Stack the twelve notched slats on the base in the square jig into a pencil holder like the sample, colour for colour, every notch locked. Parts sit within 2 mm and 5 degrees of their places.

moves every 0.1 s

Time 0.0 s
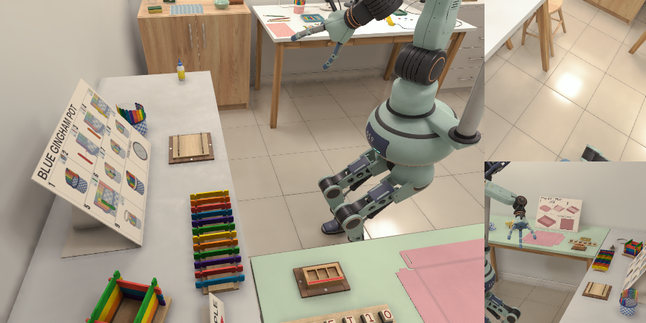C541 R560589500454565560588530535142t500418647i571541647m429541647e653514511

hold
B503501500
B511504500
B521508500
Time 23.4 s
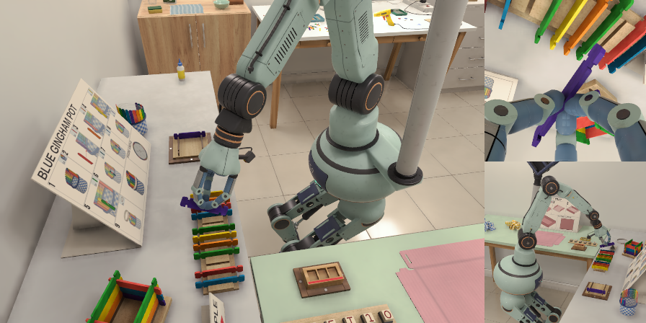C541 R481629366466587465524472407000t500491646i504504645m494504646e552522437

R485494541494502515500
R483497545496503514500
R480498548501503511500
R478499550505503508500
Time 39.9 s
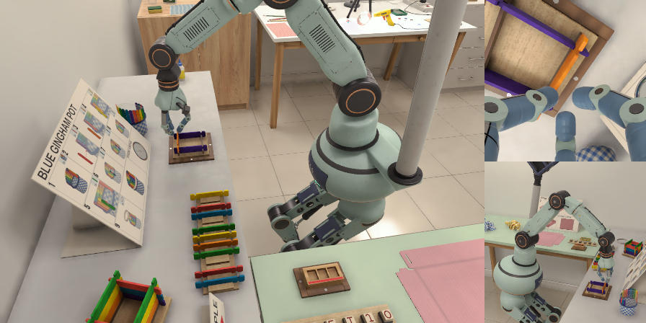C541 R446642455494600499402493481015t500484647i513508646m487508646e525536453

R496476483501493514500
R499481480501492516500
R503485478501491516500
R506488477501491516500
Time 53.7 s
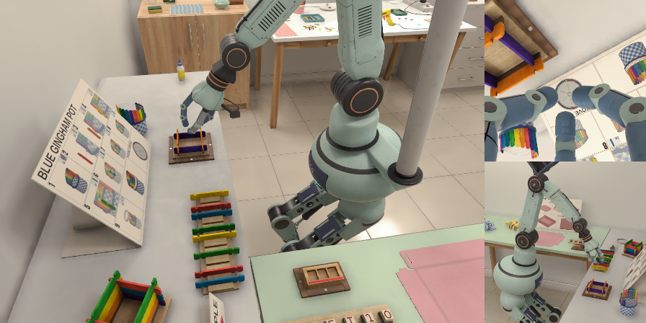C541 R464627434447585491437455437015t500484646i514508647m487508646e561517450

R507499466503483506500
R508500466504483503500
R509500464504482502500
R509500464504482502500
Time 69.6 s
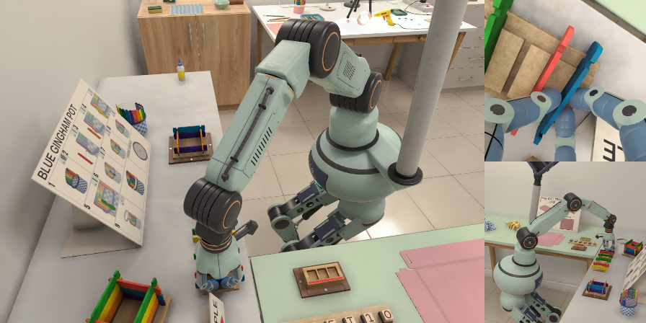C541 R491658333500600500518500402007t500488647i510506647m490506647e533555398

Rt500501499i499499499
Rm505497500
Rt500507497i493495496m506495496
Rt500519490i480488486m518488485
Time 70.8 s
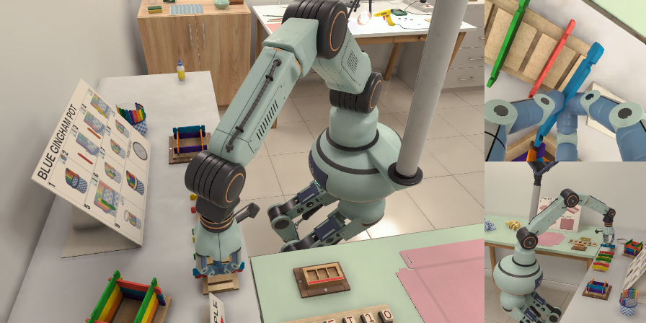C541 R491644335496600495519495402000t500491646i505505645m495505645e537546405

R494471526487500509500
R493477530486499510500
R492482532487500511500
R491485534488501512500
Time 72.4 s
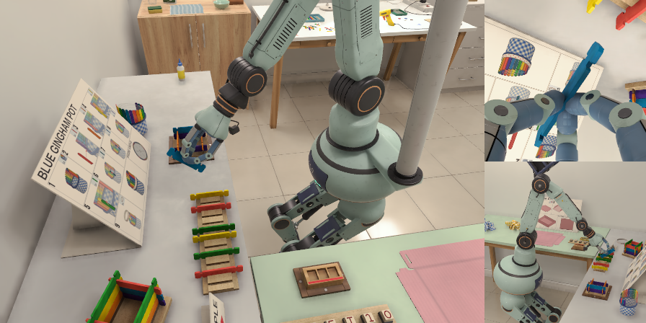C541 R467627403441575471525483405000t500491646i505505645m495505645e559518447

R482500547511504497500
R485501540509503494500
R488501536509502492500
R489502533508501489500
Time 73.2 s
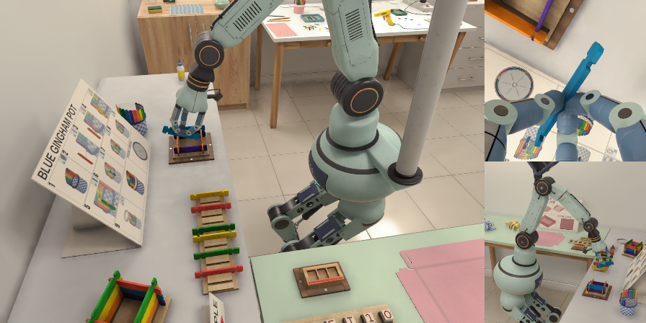C541 R457630435466594494519501402000t500491646i505505645m495505645e549521449

R495510524504501483500
R498512521504500483500
R502514518503500484500
R504516514501500488500
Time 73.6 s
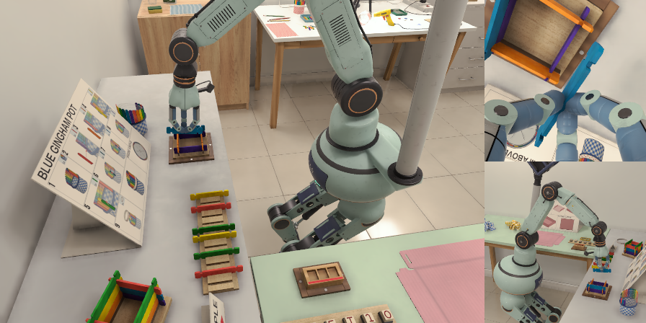C541 R457635444491600499518501402000t500491646i505505645m495505645e537527450

R504519510501500490500
R502520505501500494500
R501519501
R501512500
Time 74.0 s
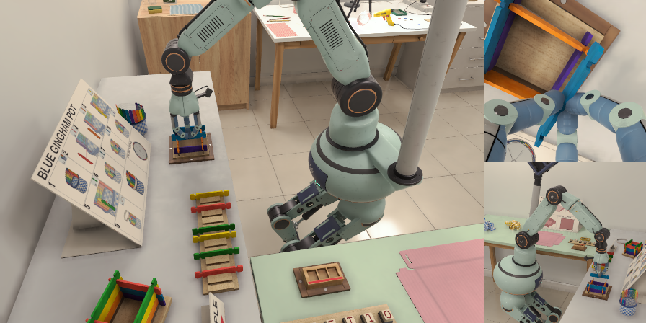C541 R459644447500600500519500402000t500491646i505505645m495505645e530532450

hold
R500501500
hold
hold
R500501500500501500500
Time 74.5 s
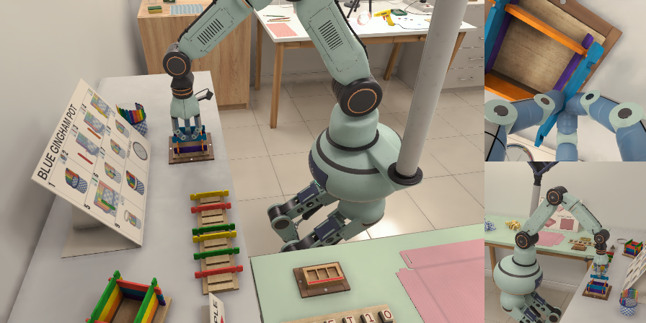C541 R459645447500600500518500402000t500491646i505505645m495505645e530532450

R499504500500502500500
R499506500
R500506500
R500506500
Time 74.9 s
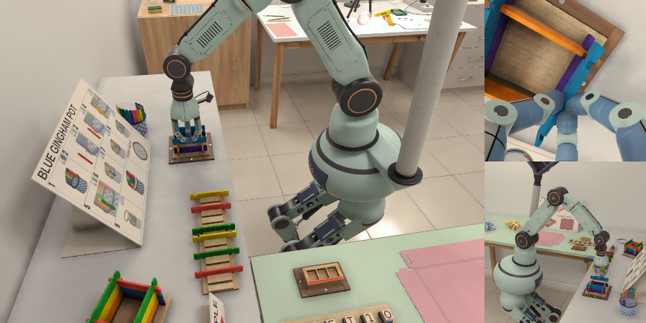C541 R459647447500600500517500401000t500491646i505505645m495505645e529533450

R500506500
R500507500
R500507500
R499505500
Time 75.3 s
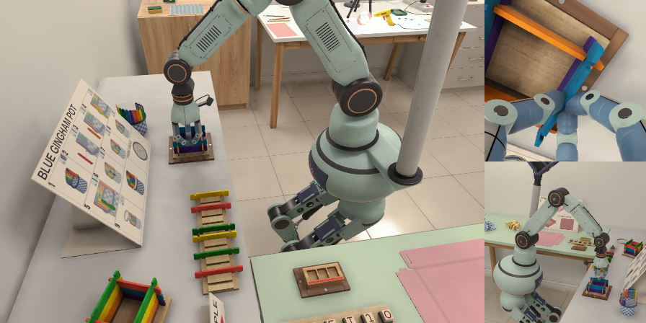C541 R458650447500600500517500401000t500491646i505505645m496505645e527534450

hold
hold
Rt500519489i478486483m522486483
Rt500505498i494496497m506496497
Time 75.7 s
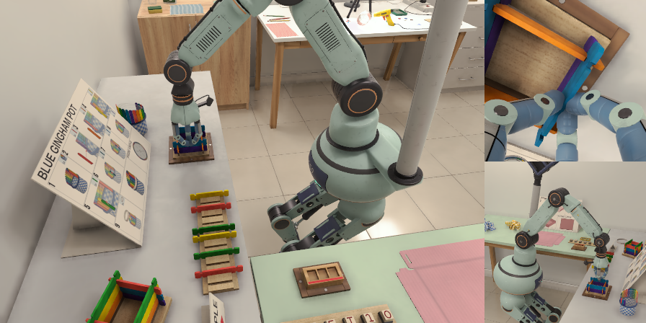C541 R458650447500600500517500401000t500491646i505505645m495505646e527534450

Rt500498500i501501500m499501500
Rt500497500i503502500m497502500
R500502501t500495499i505502499m494503499
Rt500495499i505502500m494502500
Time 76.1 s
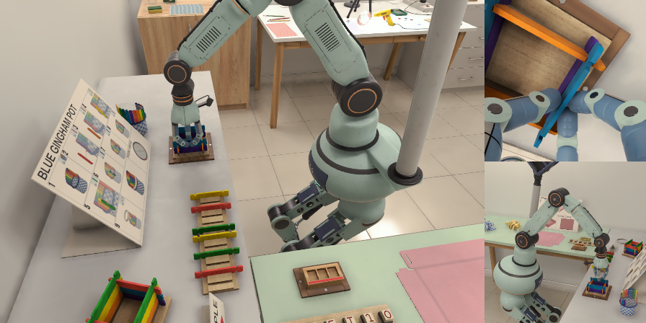C541 R458651447500600500517500401008t500486646i509507645m491507646e527534450

R500500500i505501501m494501501
Rt500499500
R500497500t500500501
R500488500
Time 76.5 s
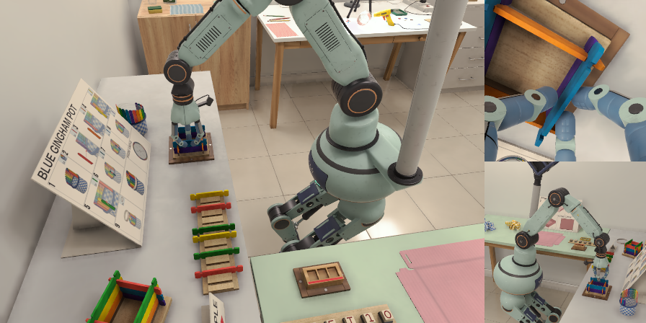C541 R458650447500600500517500401015t500484646i513508646m487508647e527534450

R500478499500500501500
R500468496499500504500
R500465492499500508500i501500500
R502468486499500513500
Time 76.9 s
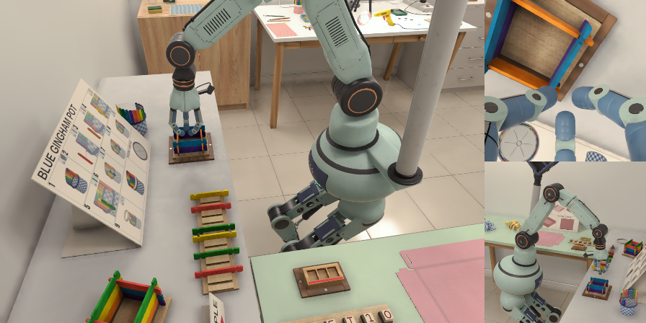C541 R458636445491600499517501401015t500484647i513508646m487508647e535528450

R506472479498500516500
R509479473497500517500
R511486467496499516500
R513492459494499512500
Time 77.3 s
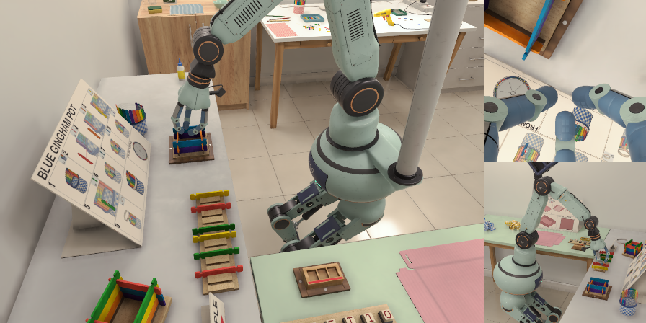C541 R462628432467594495517500401015t500484647i514508646m487508647e552520449

R515497454493499507500
R516499450494499502500
R517501452496498496500
R517505456499498490500
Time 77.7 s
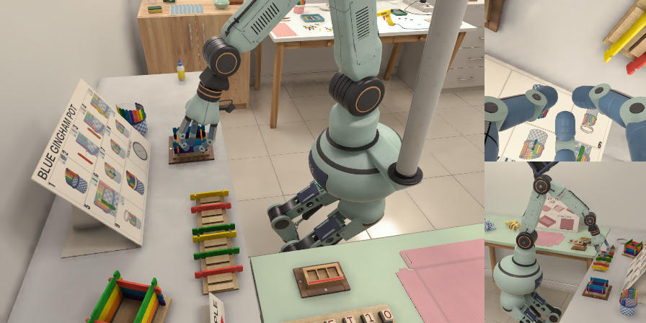C541 R469628411467594488519494402015t500484647i514508646m487508647e556519447

R515511462502499485500
R512516470505499483500
R511522477507499483500
R513528485507500485500
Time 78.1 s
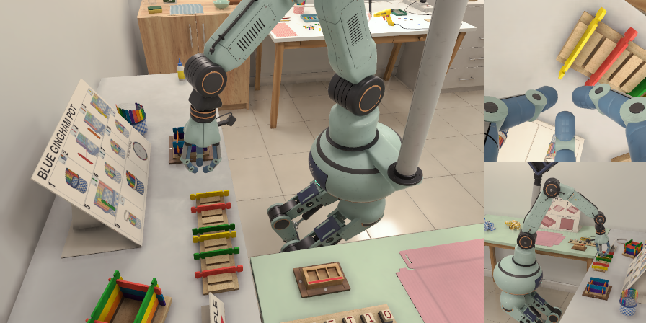C541 R475636399490599496518498402015t500484647i514508646m487508647e545524439

R513531492505500489500
R510531497503500493500
R506528500501500496500
R502524501
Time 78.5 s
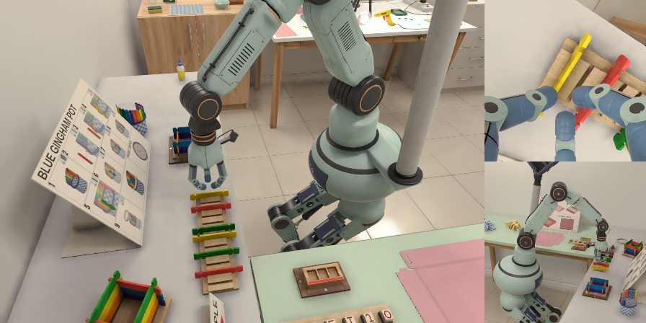C541 R479649398500600500518500402015t500484647i514508646m487508647e537530433

R500517501
R500509500
hold
hold
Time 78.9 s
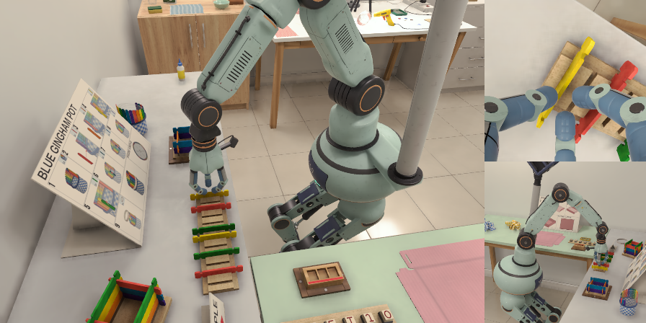C541 R479652398500600500518500402015t500484647i514508646m487508647e535532432

R499504500
R499509501
R499511501
R500510500
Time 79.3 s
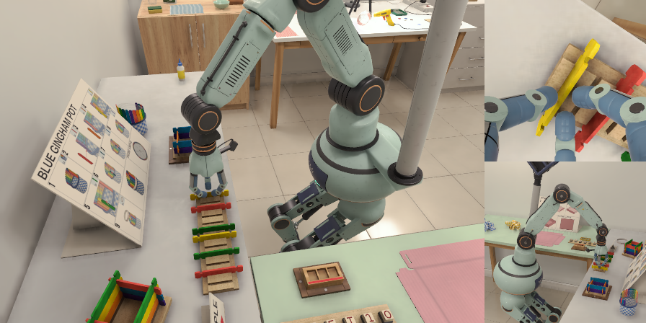C541 R479656398500600500518500402015t500484647i514508646m487508647e533533432

R500508500
R500506500
R500504500
hold
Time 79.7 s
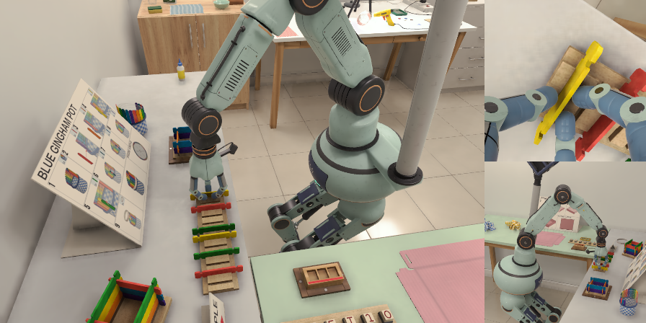C541 R479658398500600500518500402015t500484647i514508646m487508647e532535431

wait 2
Rt500506500i496498500m505497500
hold
Rt500506500i496498500
Rt500502500i496498500m505497500
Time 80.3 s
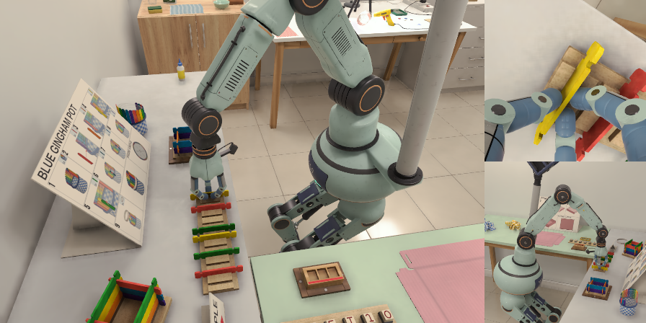C541 R479658398500600500518500402008t500488647i511506647m490506647e532535431

Rt500500499i496497500m501499499
Ri495497500
Ri495497499m499500499
Rt500507497i494496496m507495496
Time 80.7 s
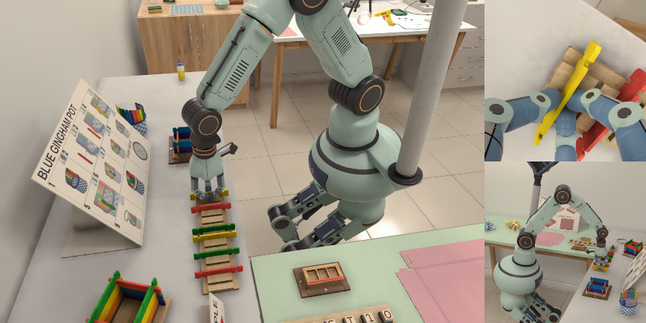C541 R479658398500600500518500402005t500487647i507505647m491506647e532535431

Rt500518491i482489486m521487486
Rt500527483i472483474m531481474
R500494500t500529480i469481469m532481469
R500484500m531481470
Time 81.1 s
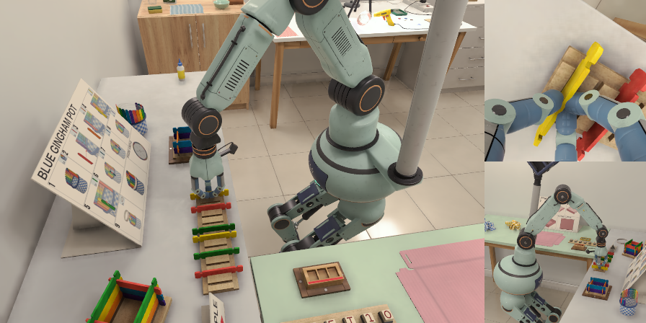C541 R479657398500600500518500402000t500490646i505504645m495504645e532534431

R499473500500500501500t500527481
R496464500499501503500
R492461502497504506500
R488464505494508510500
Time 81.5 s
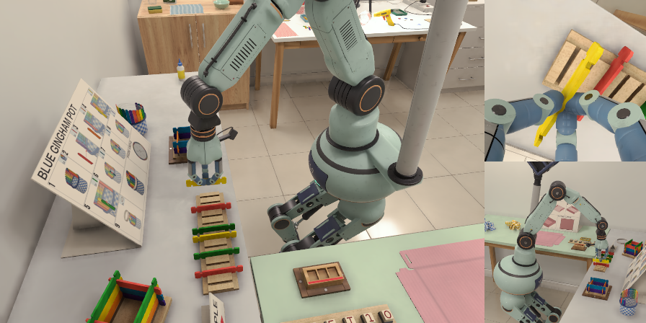C541 R477643398495600498516498401000t500490646i505504645m495504645e540528435

R487469509492510512500
R490476513492511512500
R491481515492512512500
R492486516492513511500
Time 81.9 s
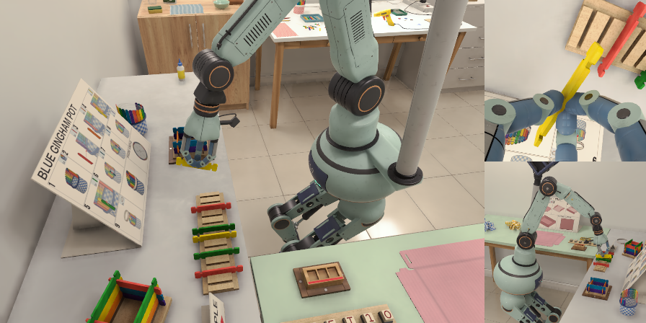C541 R472632403476596488500488401000t500490646i505504645m495504645e550522443

R492489518492514510500
R492492519492515509500
R491495521492516508500
R490497522493516506500
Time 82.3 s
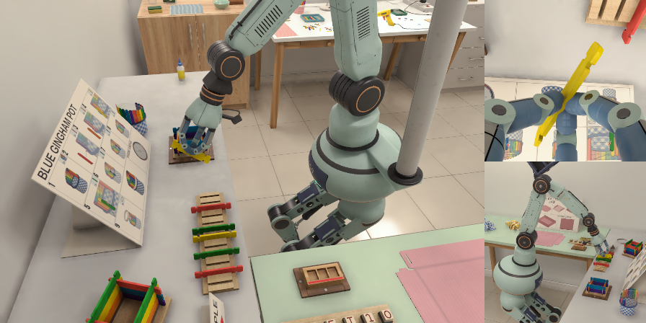C541 R467628411460590484481474405000t500490646i505504645m495504645e557519447

R490498523494517503500
R490499524495517501500
R489500525495517500500
R488500526494518499500
